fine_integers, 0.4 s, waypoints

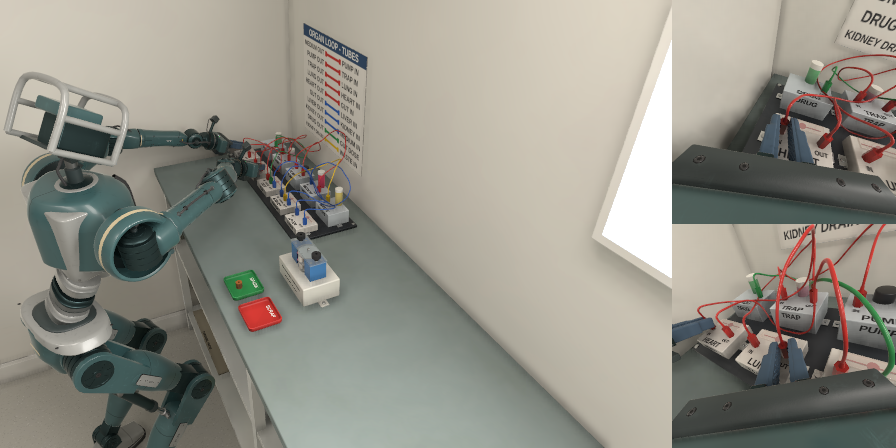R 711 125 59, 90 24 -37, 25 -97 0, 13. L 778 311 60, 91 -21 -36, -23 -97 0, 13. Base. Camera -404 -1265 973, 62 56 -55, 68 -73 2
71099,12542,5877,-24638,-3150,-16754,1258,77776,31136,5992,24755,-2875,16904,1258,0,0,0

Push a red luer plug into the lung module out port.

70952,12730,3169,-25127,-3265,-16065,0,77584,31360,2627,25466,-2966,15990,49,-7,2,2
